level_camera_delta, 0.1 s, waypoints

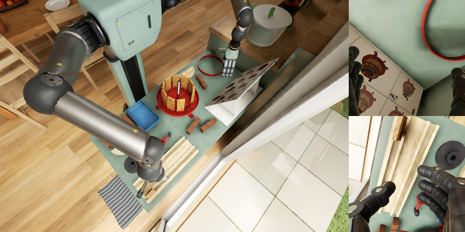R -74 727 86, -4 100 4, -93 -5 37, 32, tips 0 -26 145, 23 23 147, 0 24 147, -23 23 147. L 351 777 764, 1 100 0, 6 0 100, 126, tips 0 76 145, 23 -74 147, 0 -74 147, -23 -74 147. Base. Camera 912, 2 89 45, 100 -2 0

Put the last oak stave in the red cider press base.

R483519446499533502499t500501500i500500500m500500500r500500500 L500500500499501500500 B501500500
